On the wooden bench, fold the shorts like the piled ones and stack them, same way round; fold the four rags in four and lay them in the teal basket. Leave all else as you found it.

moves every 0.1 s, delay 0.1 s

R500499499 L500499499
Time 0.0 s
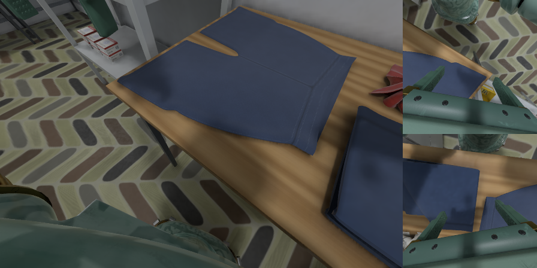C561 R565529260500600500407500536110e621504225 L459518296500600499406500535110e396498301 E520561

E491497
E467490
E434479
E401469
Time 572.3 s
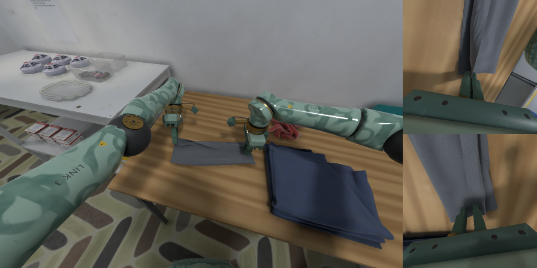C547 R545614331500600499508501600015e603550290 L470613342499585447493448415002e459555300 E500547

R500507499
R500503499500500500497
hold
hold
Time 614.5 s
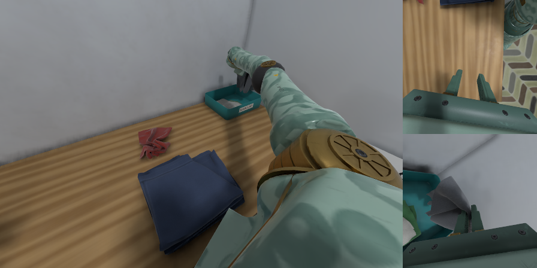C542 R570564462559543569543412518008e547538352 L394559246520597515530509405035e386538172 E448542

R497522498499501502500
R495519496499501503500
R491518493498502503500
R488517491497502504500
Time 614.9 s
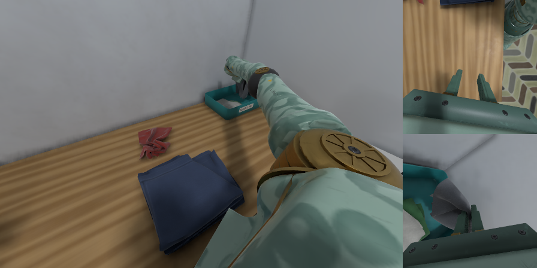C542 R569572461559545567546413518008e546541352 L394559246520597515530509405035e386538172 E448542

R485516491497501505500
R486515491497501506500
R486515491496501506500
R486515491495501506500
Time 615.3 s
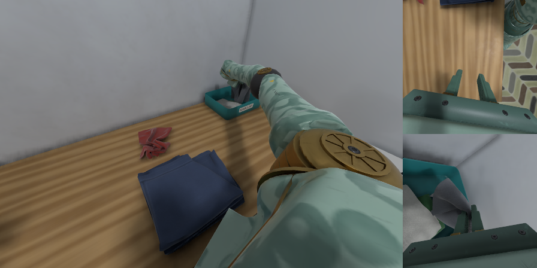C542 R562580457556552564553418521008e548541352 L394559246520597515530509405035e386538172 E448542

R486515491495501507500
R487514491496501507500
R487514490495501507500
R486515491495500507500
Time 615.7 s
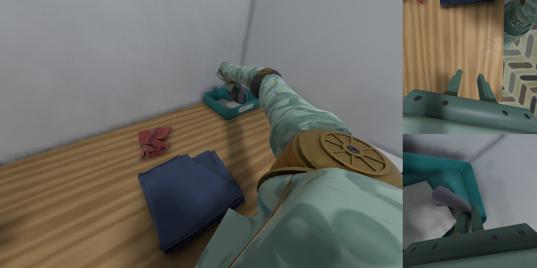C542 R556586453551562559561425526008e548541352 L394559246520597515530509405035e386538172 E448542

R485515491495500508500
R486515491495501508500
R487514491495500508500
R486514491495500508500
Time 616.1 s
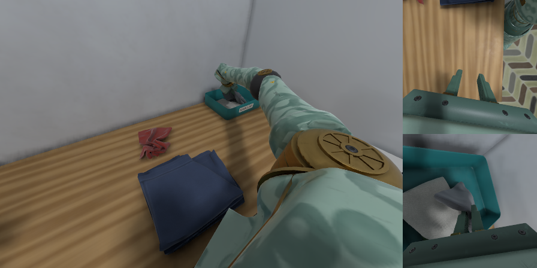C542 R549593449544572554569435531008e548542352 L394559246520597515530509405035e386538172 E448542

R487514491495500508500
R486515492494499508500
R486515492494499509500
R486514491494500509500
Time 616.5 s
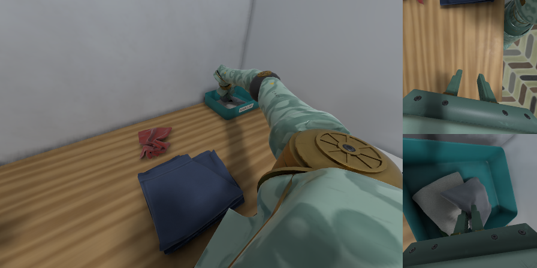C542 R543600446534581548576446536008e548543352 L394559246520597515530509405035e386538172 E448542

R487514491494499509500
R487514491494498510500
R489511493495498508500
R493508495496498506500
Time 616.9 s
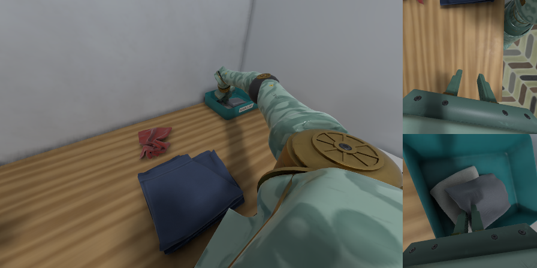C542 R537606442522589541582461542008e548545352 L394559246520597515530509405035e386538172 E448542

R496504497
hold
hold
hold
R500499500500500500506
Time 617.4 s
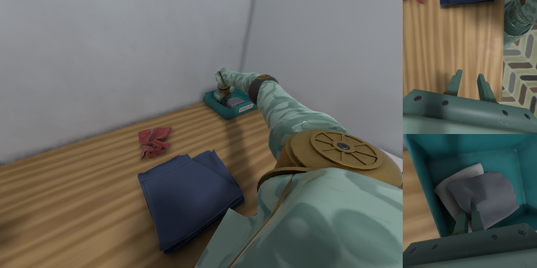C542 R535608441517590539583465544008e548546352 L394559246520597515530509405035e386538172 E448542

R500499499500500500510
R499498499500500500503
R499497499500500500505
R498498498
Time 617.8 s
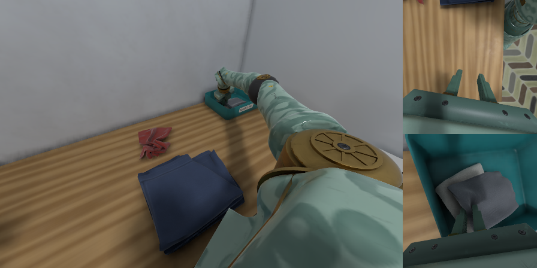C542 R535607441517590539583465544023e548546352 L394559246520597515530509405035e386538172 E448542

R499498498500500500504
R500498499
R500498500
hold
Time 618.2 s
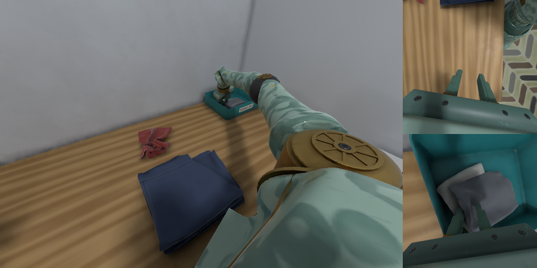C542 R535607441518590539583465544027e548545352 L394559246520597515530509405035e386538172 E448542

R500499499
hold
hold
R498496498
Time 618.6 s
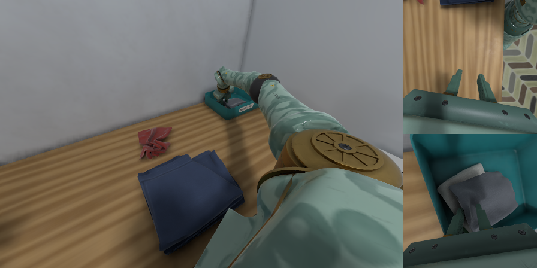C542 R534607441518590539583465544027e549545352 L394559246520597515530509405035e386538172 E448542

R495492497
R493488495
R491485494
R491484493500501499500
